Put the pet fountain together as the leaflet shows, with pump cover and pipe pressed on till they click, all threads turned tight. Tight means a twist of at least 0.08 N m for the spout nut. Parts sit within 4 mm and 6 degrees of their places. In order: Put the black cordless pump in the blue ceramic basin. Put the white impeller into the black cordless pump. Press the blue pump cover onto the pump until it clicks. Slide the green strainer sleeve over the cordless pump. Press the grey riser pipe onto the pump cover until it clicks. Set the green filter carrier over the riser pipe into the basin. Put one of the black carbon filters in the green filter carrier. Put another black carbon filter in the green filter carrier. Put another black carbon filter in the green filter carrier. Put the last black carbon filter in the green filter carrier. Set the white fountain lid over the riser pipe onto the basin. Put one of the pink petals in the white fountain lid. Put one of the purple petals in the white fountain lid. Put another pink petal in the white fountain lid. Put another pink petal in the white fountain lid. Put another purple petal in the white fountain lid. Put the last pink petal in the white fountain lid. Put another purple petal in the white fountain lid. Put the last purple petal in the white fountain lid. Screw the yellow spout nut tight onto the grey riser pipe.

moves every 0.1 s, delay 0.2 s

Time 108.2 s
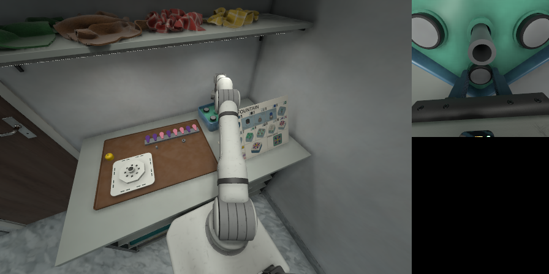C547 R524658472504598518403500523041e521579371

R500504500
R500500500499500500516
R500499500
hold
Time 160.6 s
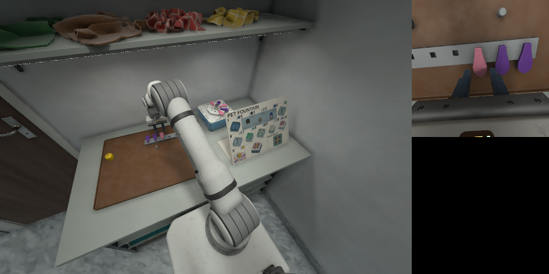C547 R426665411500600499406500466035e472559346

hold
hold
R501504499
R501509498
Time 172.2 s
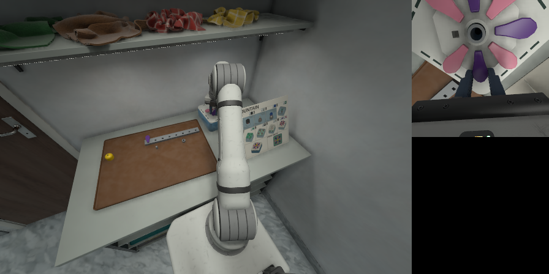C547 R513649438500600499595500470027e517550354

R500500499500500500510
R500500499500500500508
hold
hold
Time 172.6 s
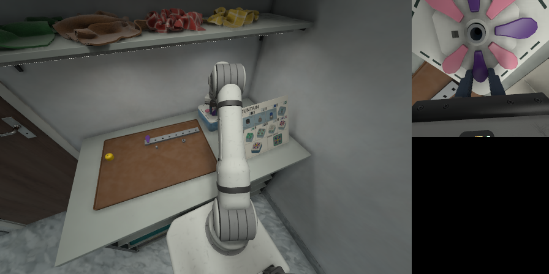C547 R513649437500600499595500470031e517550354

R499494500500501500500
R496485499500503500500
R484481495500511500500
R467484490500522500500
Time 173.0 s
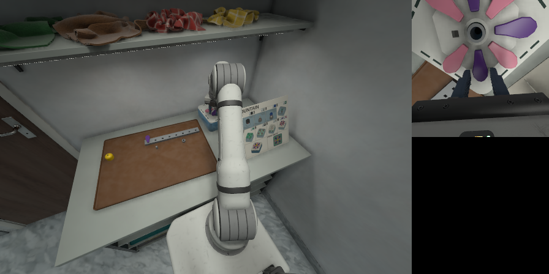C547 R512648437500600499595500469035e517550354

R451492484500532500500
R439499481500539500500
R434503479500544500500
R432506479500545500500
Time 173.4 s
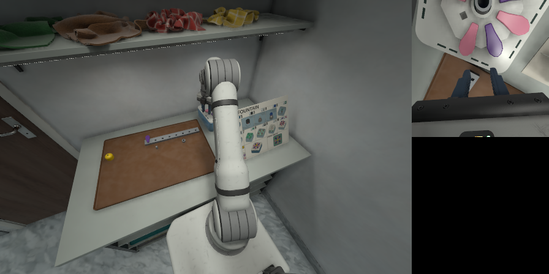C547 R494643432500600499575500434035e508545349

R433507479500545500500
R433508479500545500500
R433509479500545500500
R433510479500545501500
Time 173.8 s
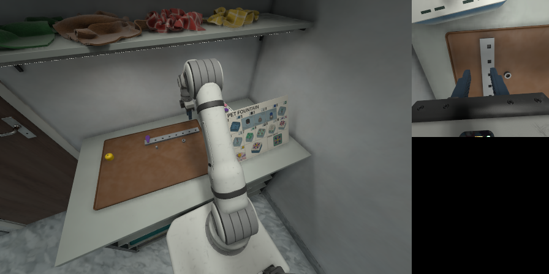C547 R470645424501600500529499404035e499544346

R433510479500545501500
R434511479500545501500
R434512479500545500500
R434514479499545500500
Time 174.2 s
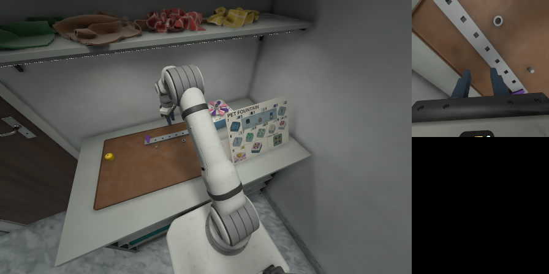C547 R443649415500600500466500406035e485548343

R436515480500543501500
R441518481500540501500
R454521485500532501500
R471523491500520501500
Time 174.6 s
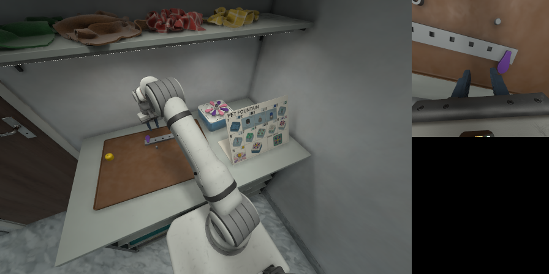C547 R416655407501600500418500442035e470556341

R487520496500510501500
R496513499
R499507499500501500500
hold
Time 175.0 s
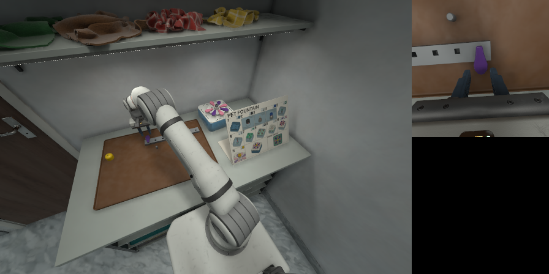C547 R405664403500600499406500466035e462564341

hold
hold
hold
R501504500
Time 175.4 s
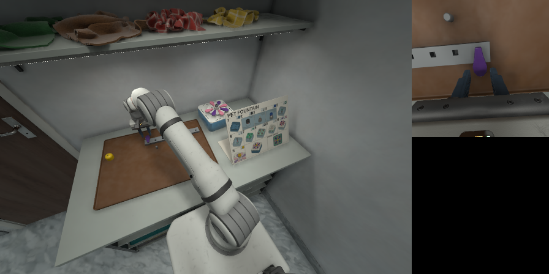C547 R405665403500600499406500466035e461565342

R501508499
R501512499
R500513499500500500465
R501509499
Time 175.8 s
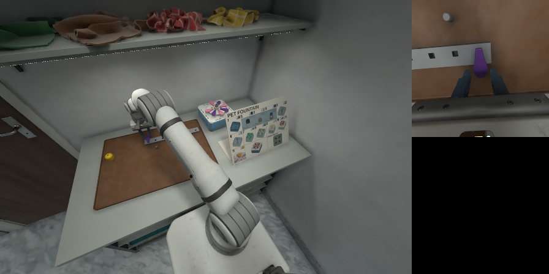C547 R405667403500600499406500466035e461566342

hold
R500499500
hold
hold
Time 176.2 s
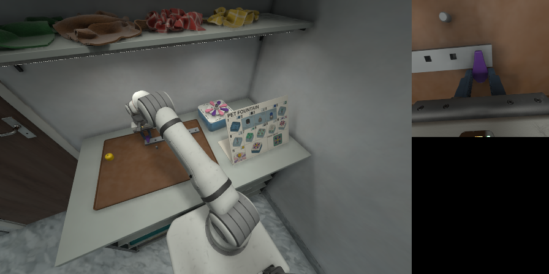C547 R406670403500600499406500466028e461567343

R500498500
R501488500
R503476502
R511466506500497500500
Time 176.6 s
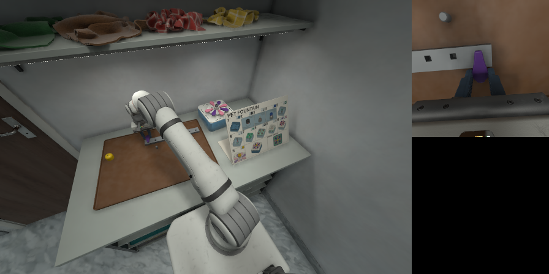C547 R406669403500600499406500466027e461567343

R521462512500494500500
R536465521500490500500
R547471528500487500500
R554477532500486500500
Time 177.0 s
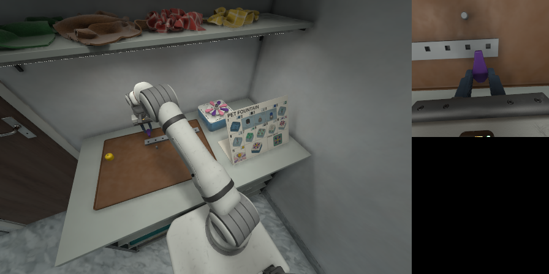C547 R414654408500600500409500458027e468558342

R556481532500485499500
R557484532500485499500
R557486533500485500500
R557486534500485500500
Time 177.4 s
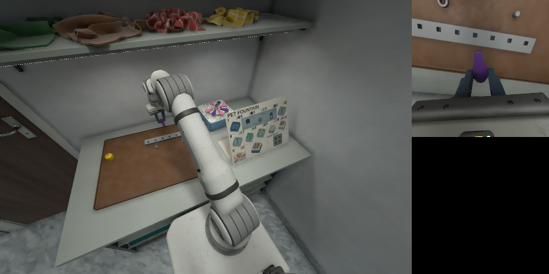C547 R433647419500600499418500442027e477554345

R557487533500484499500
R557489533500484499500
R557490533500485500500
R557490533501485500500
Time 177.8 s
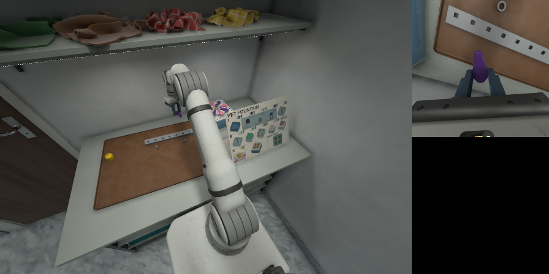C547 R456641433500600499433499426027e489554351

R557491533501484500500
R557492533500484499500
R556495533500485500500
R550500529500487500500
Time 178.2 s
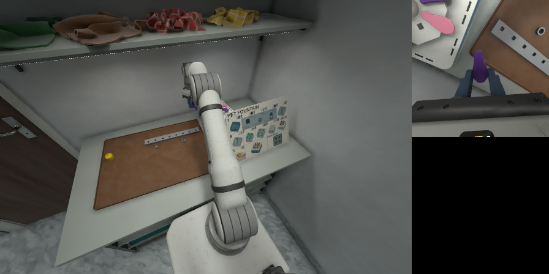C547 R480637447500600499451499413027e500558358

R542504524501489500500
R528511516501492499500
R515516509500495499500
R505514503
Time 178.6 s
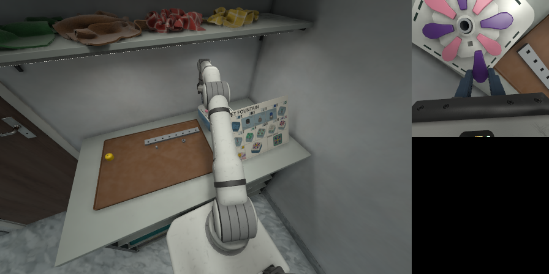C547 R500639459500600499468499405027e510571367

R501508501
R500502500
hold
hold
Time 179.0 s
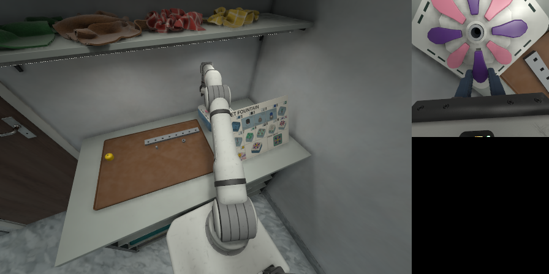C547 R501643460500600499470499405027e511574368

R501505499
R501509500500499500500
R501511500
R500510500
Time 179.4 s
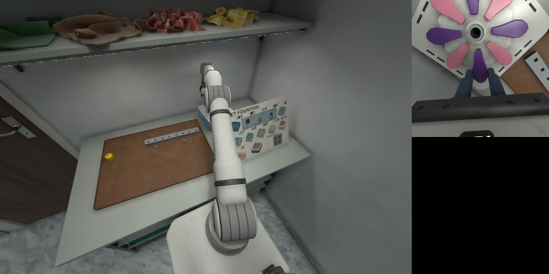C547 R502644460500600499470499405027e511574368

R500510499
R500509500
R500506500
R500502500
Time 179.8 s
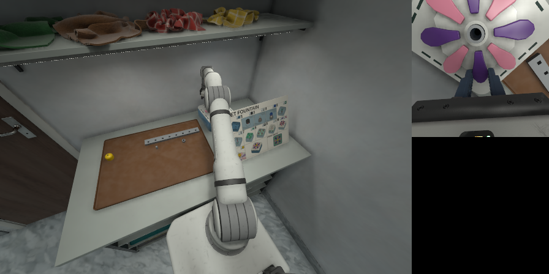C547 R502648460501600499471499404027e511575369

hold
hold
R500501500500500500510
R500501500500500500508
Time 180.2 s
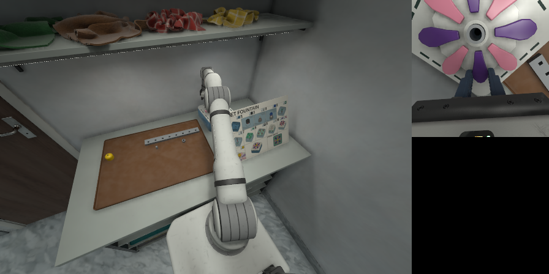C547 R502649460500600499471499404027e511576369

hold
hold
R499494499
R497483497
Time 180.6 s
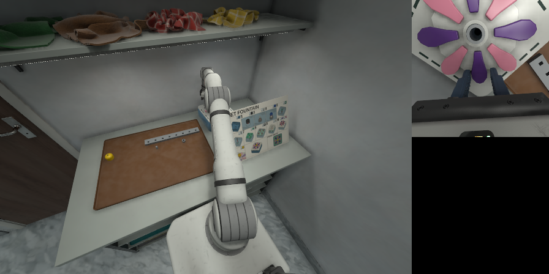C547 R502649460501600499471499404035e511576369

R487476491500498501500
R472477482500496501500
R457484473500494500519
R447491466500493500500
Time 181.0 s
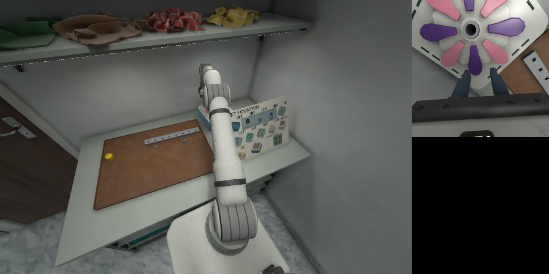C547 R498643457500600499472499404035e510572367

R442496462500492500500
R440499461500492500500
R440500461500491500500
R440502462500491500500
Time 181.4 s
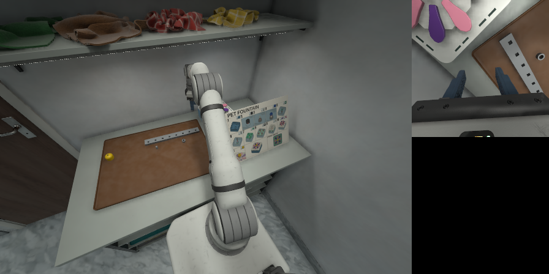C547 R473640441500600499483499401054e498556356

R441503462500492500500
R441504461500492500500
R441503461500492501500
R441504461499492501500
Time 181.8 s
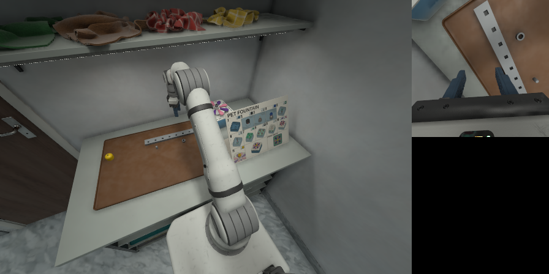C547 R449641426501600500496500400054e487550347

R440505462499491501500
R440506462500491500500
R441506461500492500500
R441505461500492500500
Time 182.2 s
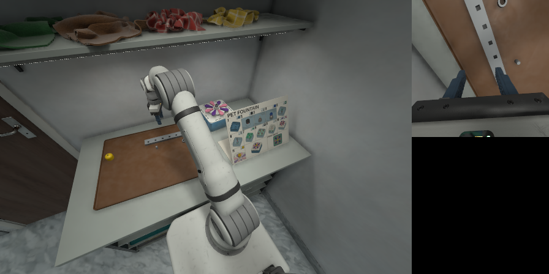C547 R428643412500600499506499400054e478550341

R441506462499492501500
R441507462499491501500
R441508462500492501500
R441509461500492500500
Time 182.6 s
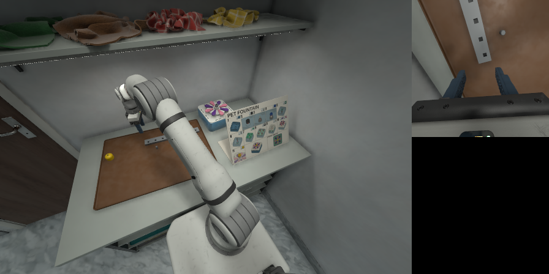C547 R401646394500600499519499402054e463554333

R441510461500492500500
R441511462500491501500
R444514464500492501500
R449519467500493501500
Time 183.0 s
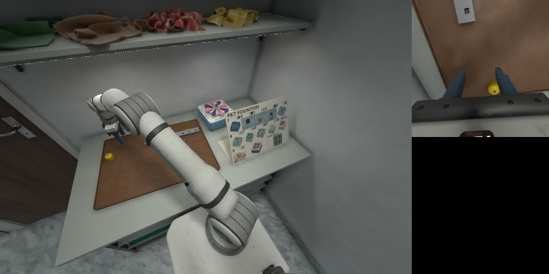C547 R376650378501600500531499405054e449564327

R461523474500495500500
R477525484500497500500
R490522494
R497514498500499501500
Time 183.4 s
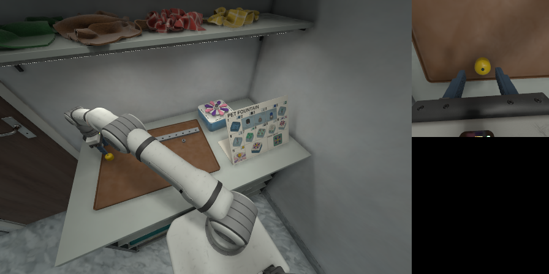C547 R361657368501600500538499407054e440576323

R499506500
hold
hold
hold
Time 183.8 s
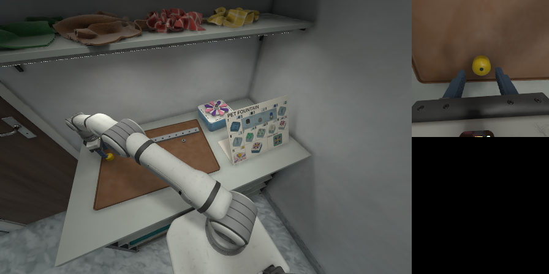C547 R359662367500600500539500408054e438580323

hold
R501505499
R501511498
R501517498
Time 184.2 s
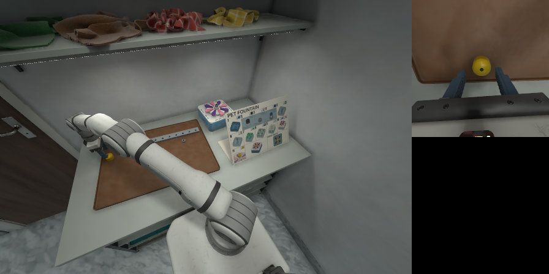C547 R359663367500600500539500408054e438580323

R500519499
R500517499
R500513500500500500460
R500507500500500500460
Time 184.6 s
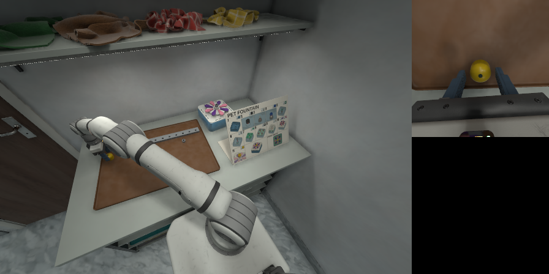C547 R360670366500600500539500408054e437583323

R500502500500500500460
R500499500500500500460
R501499500500500500460
hold
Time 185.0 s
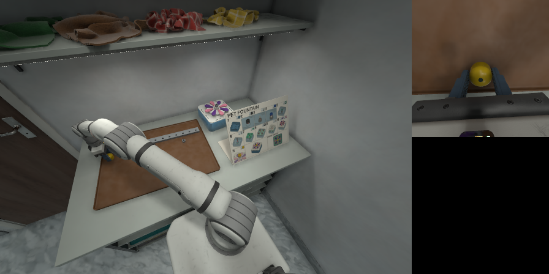C547 R359672366500600500539500408039e437584323

R500498500
R502488501
R507476503500499500500
R522469511500496500500
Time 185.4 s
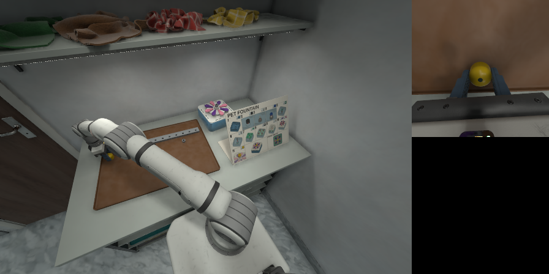C547 R360671366500600500539499408038e437583323

R537468519500494500500
R550471527500492500500
R556475530500491500500
R559479532500490499500
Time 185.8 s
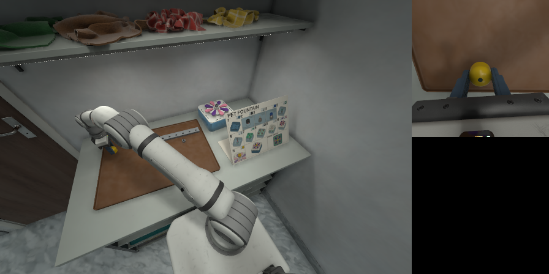C547 R370660372500600500544500410038e443572325

R560480532500490499500
R560482532500490500500
R561483532500490500500
R561483532500490499500
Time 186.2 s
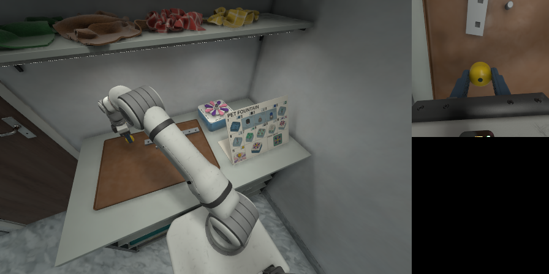C547 R397650387500600499558500418038e461553330

R561484532500490499500
R560484532500490499500
R561485533500490500500
R561485533500490500500
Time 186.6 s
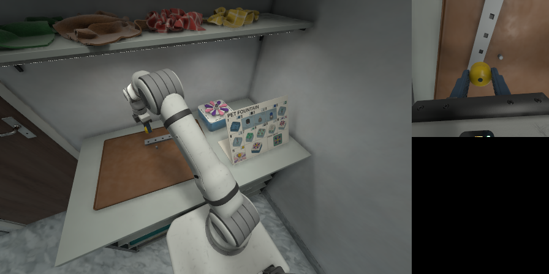C547 R419645398500600499568500426038e471547333

R561485532500490500500
R561486532501490499500
R560486532501490499500
R561486532500490499500
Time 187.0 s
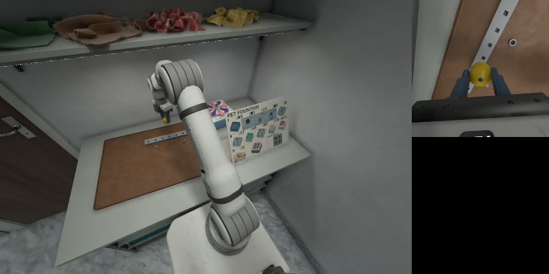C547 R444639412499600499578500437038e484542338

R561487532500490500500
R561488533500490500500
R561488533500490500500
R561488533500490499500
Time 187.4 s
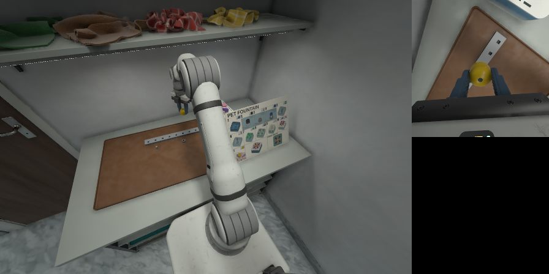C547 R469633425500600499586500449038e496542342

R562489532501490499500
R562491532501490500500
R560493532500490500500
R555499529500491500500
